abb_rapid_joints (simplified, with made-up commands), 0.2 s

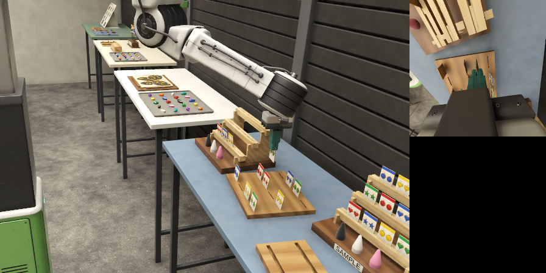R joints 53 71 -112 122 63 -82 -8, 749 34 129, 1 2 -100, 99 -13 0, 1. Torso joints 591. Base. Camera 50 -1043 671, 35 86 -38, 93 -36 5
MoveAbsJ [53.3,71.4,-111.5,122.4,62.7,-81.6,-7.8], v10, fine, tool0;
g_MoveTo 0.8;
Set_torso [590.5];
Set_base [0.0,0.0,0.0];

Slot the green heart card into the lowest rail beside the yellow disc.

MoveAbsJ [53.4,70.9,-111.5,130.2,62.1,-84.1,-2.5], v300, fine, tool0;
g_MoveTo 0.0;
Set_base [0.1,0.0,0.0];
